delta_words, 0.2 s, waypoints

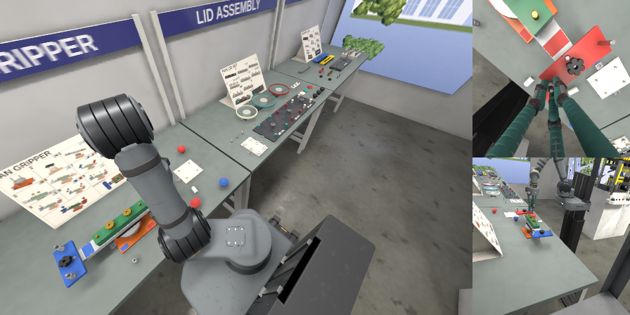R -286 670 343, 0 100 0, -75 -1 66, 15. Base. Camera 793, 0 77 64, 100 0 0

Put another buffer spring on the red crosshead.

R down 3 tipaway 0 open 11 B500500500
